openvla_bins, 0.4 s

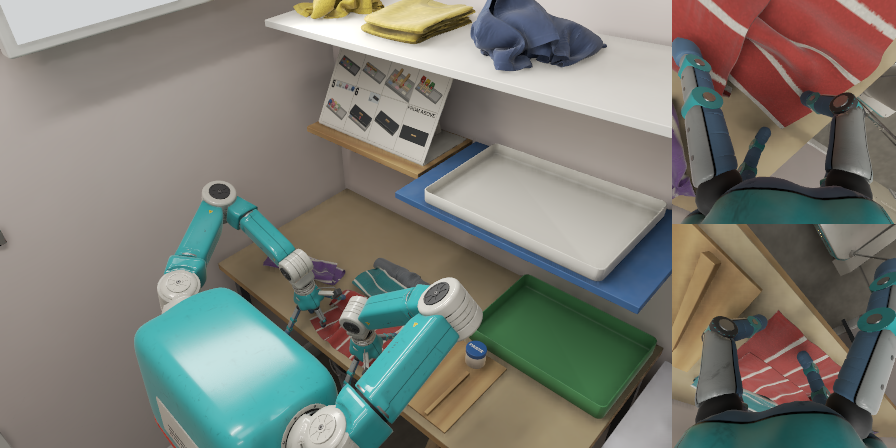R 91 360 1416, 19 70 69, -70 -39 59, 51, tips 0 -33 123, 96 0 108, 0 32 123, -96 0 108. L -54 264 1564, 23 73 65, 52 47 -71, 51, tips 0 32 123, 93 0 111, 0 -32 123, -97 0 108. Base. Camera 1153, -8 -80 -59

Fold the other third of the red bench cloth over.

128 135 133 128 128 128 103 128 129 128 128 128 128 128 128 128 128 128 128 129 135 133 128 128 128 105 128 128 128 128 128 128 128 128 128 128 128 128 128 128 128
